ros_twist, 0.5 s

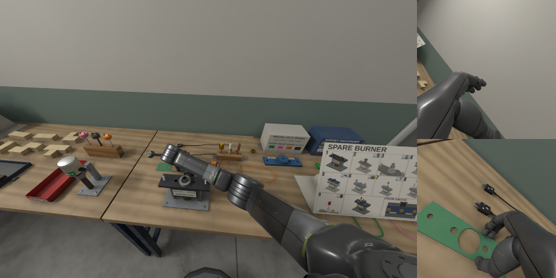R 602 -4 836, 0 0 -100, 94 -34 0, 41, tips 14 21 124, 24 76 125, 7 79 125, -10 41 57, -21 40 52. L 333 185 1447, 71 -70 -8, -70 -68 -19, 96, tips 15 12 123, 21 -106 124, 4 -106 125, -13 -107 122, -28 -104 102. Base. Head -15 38. Camera 83 -20 1429, 75 -21 -63, -26 -97 1

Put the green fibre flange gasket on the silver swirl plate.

right_twist: {linear: {x: -0.039, y: -0.009, z: 0.161}, angular: {x: 0.00, y: 0.00, z: 0.00}}
right_gripper: {position: 0.026}
right_thumb: {thumb_x: 0.000, thumb_y: 0.000, thumb_z: 0.000}
right_index: {index_x: 0.000, index_y: 0.000, index_z: 0.000}
right_middle: {middle_x: 0.000, middle_y: 0.000, middle_z: 0.000}
right_ring: {ring_x: -0.001, ring_y: 0.005, ring_z: -0.002}
right_little: {little_x: -0.001, little_y: 0.003, little_z: -0.003}
left_twist: {linear: {x: 0.002, y: 0.000, z: 0.000}, angular: {x: 0.00, y: 0.00, z: 0.00}}
left_gripper: {position: 0.096}
left_thumb: {thumb_x: 0.000, thumb_y: 0.000, thumb_z: 0.000}
left_index: {index_x: 0.000, index_y: 0.000, index_z: 0.000}
left_middle: {middle_x: 0.000, middle_y: 0.000, middle_z: 0.000}
left_ring: {ring_x: 0.000, ring_y: 0.000, ring_z: 0.000}
left_little: {little_x: 0.000, little_y: 0.000, little_z: 0.000}
cmd_vel: {linear: {x: 0.000, y: 0.000}, angular: {z: 0.000}}
head: {pan: 0.00, tilt: 0.00}
